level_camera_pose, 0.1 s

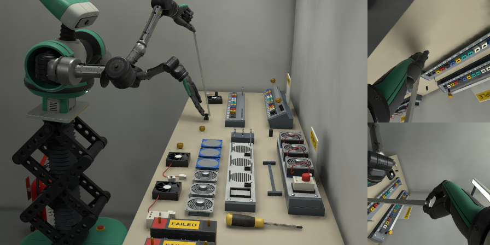R 36 217 1961, 74 64 22, -10 -22 97, 4, tips 16 33 124, 16 60 125, 7 45 63, -10 43 56, -22 42 51. L 120 519 2041, 98 12 -16, 13 -99 6, 29, tips 55 -104 74, 27 -143 97, 4 -153 102, -17 -145 98, -40 -123 85. Base. Camera 1509, 0 31 95, 100 1 0
R509554740574564522490478597004t500500500i500500500m500500500r500500500l500500500 L530630760598512484513401506029t500500500i500500500m500500500r500500500l500500500 B500500500

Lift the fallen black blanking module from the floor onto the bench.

R514554741573565521492477597000t503525490i504475488r500499500 L530631760598512483513401505029m500500501
